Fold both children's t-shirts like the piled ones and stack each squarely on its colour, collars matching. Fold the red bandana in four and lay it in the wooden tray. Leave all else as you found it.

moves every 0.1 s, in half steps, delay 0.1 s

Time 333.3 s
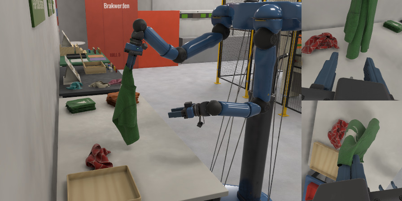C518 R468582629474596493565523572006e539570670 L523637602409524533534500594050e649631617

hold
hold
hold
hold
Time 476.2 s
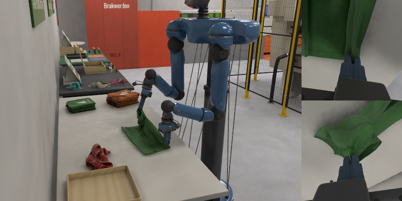C518 R479663694470594482501482402003e547654747 L521695629500600500587500550004e597654648

R490508497510476503500 L499500496
R488510496508480499500 L497500497502500499500
R485514495507482497500 L497502497501500497500
R480518493507482497500 L495502498500500496500
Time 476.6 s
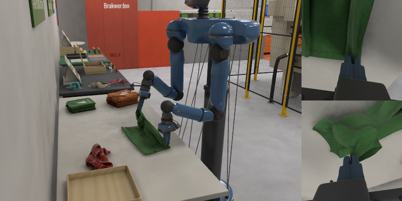C518 R477665693473595484519489402003e545654745 L521695628501600501587499550004e596654647

R478524493509482496500 L495502498
R477528492509482496500 L494502496501500497500
R477528492507482497500 L494502496501500497500
R477526492507484497500 L495502498501500497500
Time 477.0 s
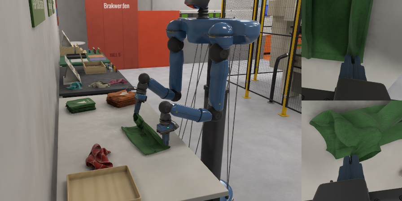C518 R472671691478597487532494405003e541654741 L519696627503600502587496550004e593654647

R483520494506488498500 L495502498
R490512495504492499500
R495506498
hold
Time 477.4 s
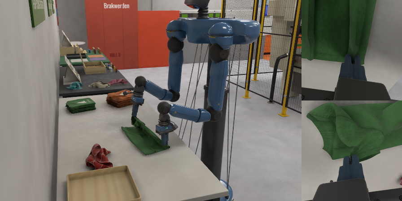C518 R469675690481597488540497408003e538654739 L518696627504600502587495550004e592654646

hold
hold
R499502498502500499500 L499500498501500497500
R499508496 L497500499
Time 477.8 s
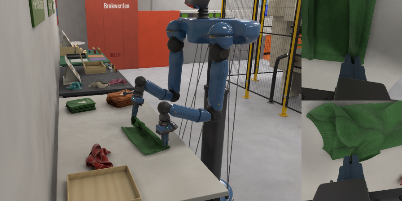C518 R469675690480597488540497408003e538654739 L518696627504600502587495550004e592654646

R495518493502500495500 L495502498501500497500
R495526491503500492500 L494502496501500497500
R492528490505500492500 L494504496503500497500
R492528490505500492500 L495504498502500495500
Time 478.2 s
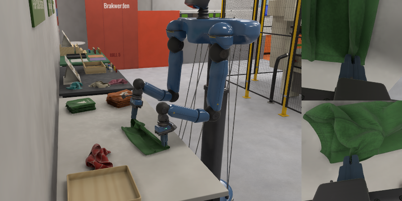C518 R468680688485598491539498408003e536654738 L517697626506600504587493550004e589654646

R494530490505500492500 L495504498502500495500
R494530490505500492500 L495504498502500495500
R496528491507500491500 L495504498
R497528493508502488500 L494504496501500497500
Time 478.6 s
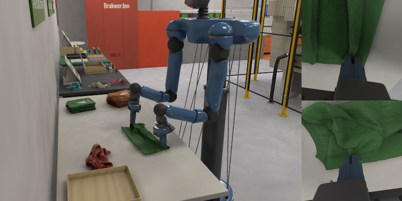C518 R466686686492600495539499408003e532654735 L516698626510599505586489549004e586654645

R497528493508502486500 L495506498503500497500
R498528494507500484500 L495506498503500497500
R498526494508500486500 L495506498503500497500
R500524494508500486500 L495506498
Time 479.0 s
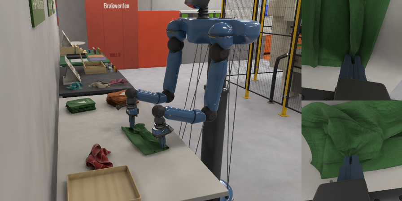C518 R466693684502600501539500408003e527653731 L515699625512599507586486549004e584654644

R500518494506500489500 L497504499501500497500
R499510496
R500504500501500497500 L498500501
hold
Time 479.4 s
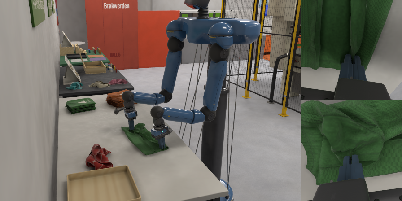C518 R466696683509599505539502408003e523652728 L514700625514599508586484549004e582653643

hold
R500500500
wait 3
R502500499500500500511 L500498500500498500510
hold
R500498500500500500514 L499496498498500501511
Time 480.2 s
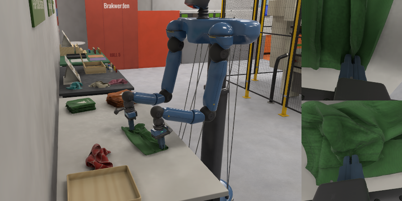C518 R466696683509599505539501408003e523652728 L514700625514599508585484549004e582653643

L497496497
R500498500500500500517 L495498498499500503511
R500496500 L495498498
R500496500499500503500 L494498496499500503500
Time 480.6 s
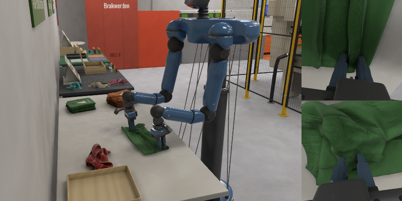C518 R466696683509599505539501408022e523652728 L513699625513599507586485550021e582653643

R500494500498500505500 L491500493497500503500
R500490500498500505500 L488500492497500503500
R500488500497500503500 L484500491498500505500
R500484500497500503500 L480500488498500505503
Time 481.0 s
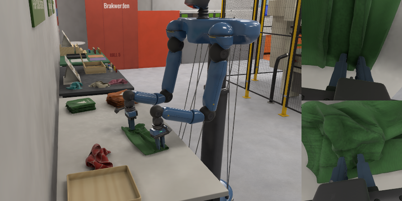C518 R466695683506600504539501408022e524652728 L511699623511599506586488550021e581653643

R500482500498500505500 L480500488498500505500
R500482500498500505503 L480500488496500506500
R501482502496502506500 L484500491496500506500
R503480503496506506500 L485498495498500505500
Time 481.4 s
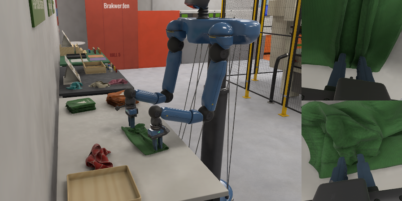C518 R466691683503600502539501408022e525652729 L507700621506600504586493550024e579653642

R505478507495512508500 L486494497497500503500
R507476512493516509500 L486488497497500503500
R507476519493518509500 L487484501498500505500
R511476522493520509500 L490480502498500505500
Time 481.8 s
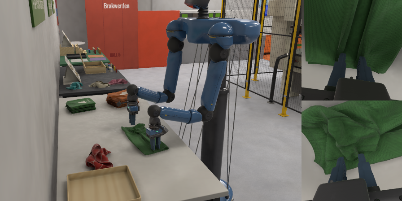C518 R466686685497600497531499405025e529653732 L504698620504600501586496550024e577653642

R511478522493520509500 L491478504498500505500
R510482520495520508500 L492478507500500506500
R510484520494520507500 L494480511503500507500
R511484522493520505500 L496482517504500509497
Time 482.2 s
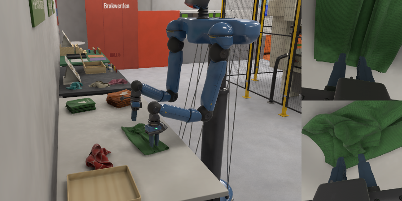C518 R469682689489599493516495401025e535654737 L502694621499600500586501550024e577653642

R512486521494520502500 L493480522504498509500
R512486521494520502500 L493478526504498509500
R512488521494520502500 L493478531504500509500
R513488523493520503500 L492478535504500511500
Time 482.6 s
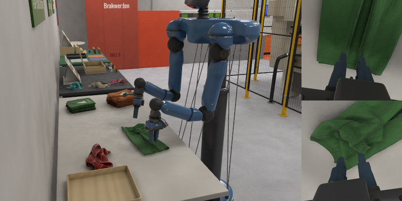C518 R471678694485598490501491400025e540654740 L500689625492600503586505551021e579653643

R513488523493520503500 L491476542504500511500
R514490525494520502500 L492474546504500509497
R512492525495520504500 L493474548504498509500
R512492525493520505500 L492474552504498511500
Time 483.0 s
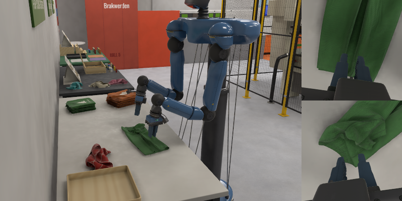C518 R474676699482598488486485402025e546654744 L498684634484599505585511551018e582653645

R513494523493520503500 L493474554504500511500
R512494521494518502500 L495474553504500509500
R509496518496514501500 L499482541504500505500
R507498512498508501500 L499488526503500503500
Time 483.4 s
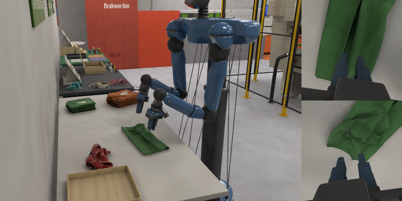C518 R476674704477596486472480406025e552653747 L497678646477597508584516553018e584654646

L498494511
R500500500500502500500 L499498503
R500500500
hold
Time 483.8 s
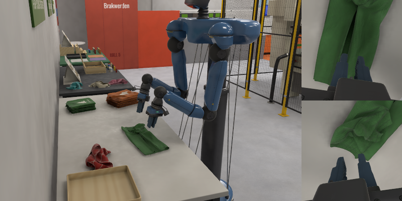C518 R477674706476596486469479407025e554653748 L497677649475596509583517553018e584654646

B499500500
B491500496
B476500488
B461501481
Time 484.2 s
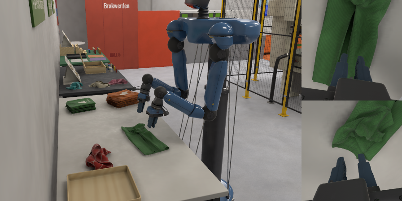C518 R479675707477596487467479408025e556653749 L498677651476597510584516552018e585654647

B452501477
B451501476
B457501479
B470501485
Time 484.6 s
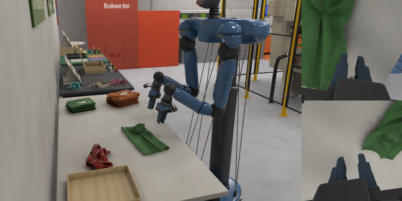C518 R499674725475596488461478410025e576653760 L514676667476596511587517546018e598654656

B487500492
hold
hold
hold
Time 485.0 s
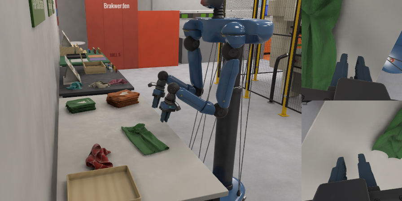C518 R503674729475596489460479411025e584653764 L517677670476596511588516544018e604654659

hold
hold
hold
hold
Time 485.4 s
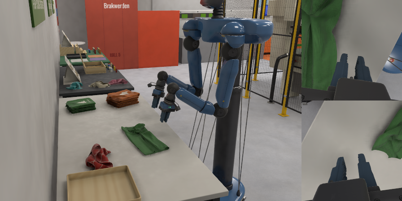C518 R504674729475596488460479411025e584653764 L517677671476596511588517544018e603654659

hold
hold
R493500492499502498500 L497498499500498500482
R484498480499504498503 L492498497503498501500
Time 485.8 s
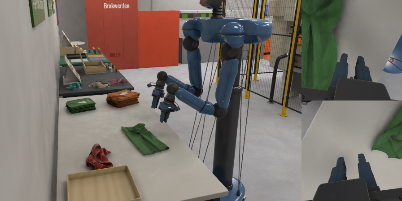C518 R503674729475596489459479411025e584653764 L517677670476597511588516545018e603654659

R469500465500506496500 L483498494504496500500
R457502450502508493500 L475498490504492500500
R450504442499508492500 L470498488504490500500
R448504443499508492500 L469498486506492500500
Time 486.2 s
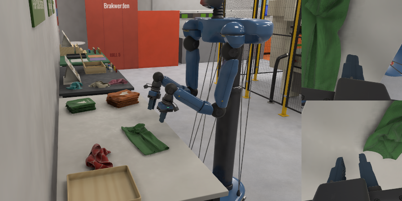C518 R496675720478597490454481413028e573654760 L513677669475596513586515549000e601653659

R451504444499510492500 L470496488507492502500
R453506445499510492500 L470494488505490502500
R455508449499510492500 L472496487504490500500
R455508449499510492503 L472496489506492500500
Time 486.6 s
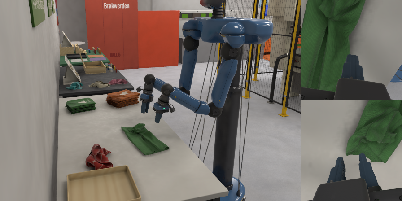C518 R485676708484598491447484417028e558653751 L506676666474595516582514555000e595652659

R455510449499510492500 L470498488507492502500
R455512451499510492500 L469498486505490502500
R457512455499510492500 L470496488504490500500
R459514456501510491500 L470496490506490500500
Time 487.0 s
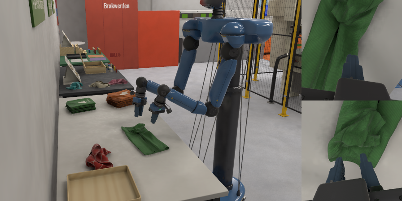C518 R475679697490599492439488421031e545650742 L499675663472594518578511562000e590651658

R460520458505512490500 L470496488507492502500
R463528461509514490500 L472496487505492502500
R465538464511516489500 L472496487504492500500
R469544469511516489503 L472496489504492500500
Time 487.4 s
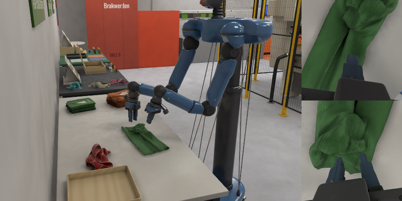C518 R466685688498600498431497427031e533643734 L493675661471593520574509567000e585650656

R476536477508512493500 L480498493504494500500
R486522486505508496500 L488498496503496501500
R496508495
R500500500500500500500
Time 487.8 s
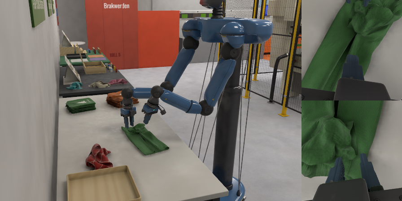C518 R461692683504600503426505433034e525637727 L488674659470593522571507570000e581648655

hold
R500500500
hold
hold
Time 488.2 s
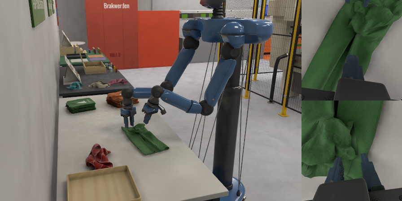C518 R462692683504600503426505433034e525637727 L489674659469593522571507570000e581648655

hold
hold
R503504501
R503510501
R504518499
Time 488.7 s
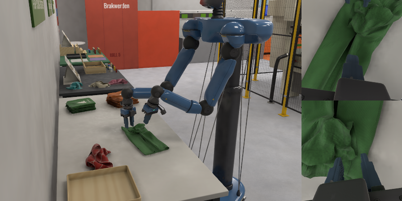C518 R462692683504600503426505433034e525637727 L489674659469593522571507570000e581648655

R504522499
R504524500
R504522500
R502518499
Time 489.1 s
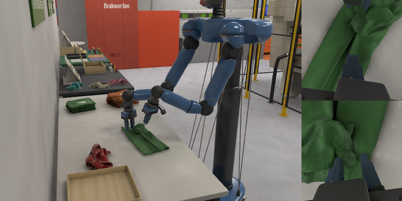C518 R462697683504600503426505433034e526637727 L489674659469593522571507570000e581648655

R502514499502500499490
R502506499
R503502501500500500490
R503500503
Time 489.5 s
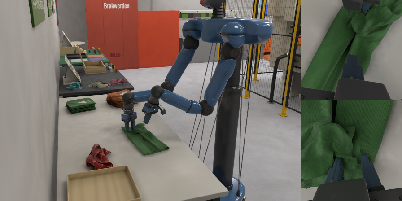C518 R463700683504600504426506433034e526637727 L489674659469593522571507570000e581648655

R504498505
R507498506500500500490
R507500506500500500490
R507500506500500500490
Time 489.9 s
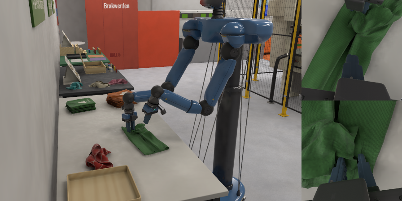C518 R464700684504600504426506433024e527638728 L489674659469593522571507570000e581648655

R504500505
hold
R500500500500500500493
R502500499500500500493
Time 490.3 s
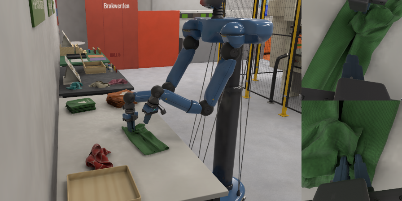C518 R465700685504600504426506433014e528639728 L489674659469593522571507570000e581648655

R502498499500500500495
hold
R500500500
hold
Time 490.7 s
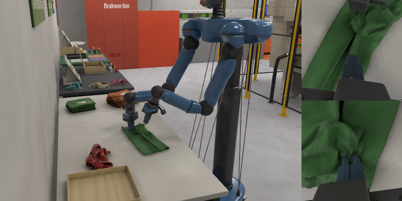C518 R465700685504600504426506433005e528639728 L489674659469593522571507570000e581648655

hold
hold
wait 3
R500494500
R501488502499502503500
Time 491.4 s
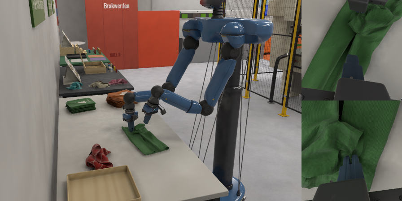C518 R465700685504600504426506433003e528639728 L489674659469593522571507570000e581648655

R503478501497504503500
R505472502497506503500 L498500501
R508468503497506503500 L498498501501498502500
R508466503496506506500 L498498501
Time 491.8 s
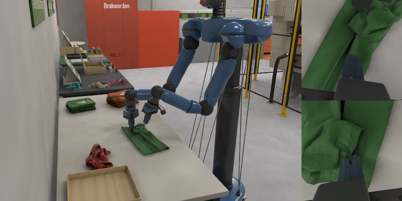C518 R465695685502600502423503436003e529640730 L488674659469593522571507570000e581648655

R510466505496506506500 L497500499
R513470506497506503500
R513472506497506503500 L498500501
R515474505496506506500 L496500501503500501500
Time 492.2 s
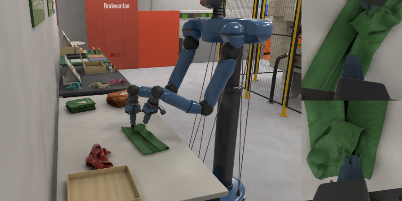C518 R468687686498600499421498439003e533643732 L488674659469592522570507571000e581648655

R516474507496508506500 L494500502
R518474508497512508500 L494498500503500501500
R523474508495514508500 L494500502503500501500
R526474511495512508500 L494500502503498503500
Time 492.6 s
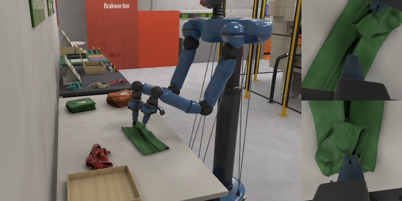C518 R471682688492600496417491445003e537645735 L487674660468592524570506571000e580648655

R528474513495512510500 L493502503505498502500
R533476513495514510500 L493504503
R535478514495514508500 L491504504504498500500
R536480516495514508500 L489504504
